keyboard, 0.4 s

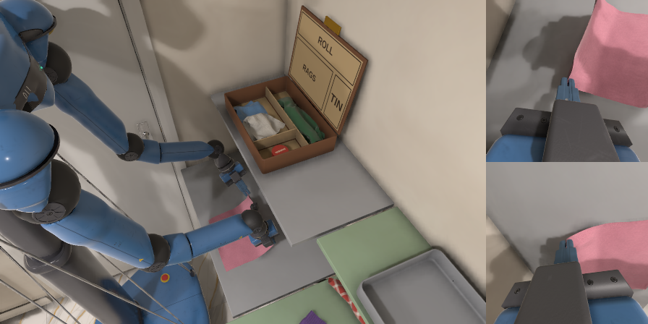R 42 1121 585, 30 94 19, -89 34 -31, 2. L -48 1113 803, 51 78 -37, -81 28 -52, 2. Base. Camera 1196, -4 75 65, 100 5 0

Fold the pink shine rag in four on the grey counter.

R> a13 r6 s6 x2 L> a13 r6 s6 z4
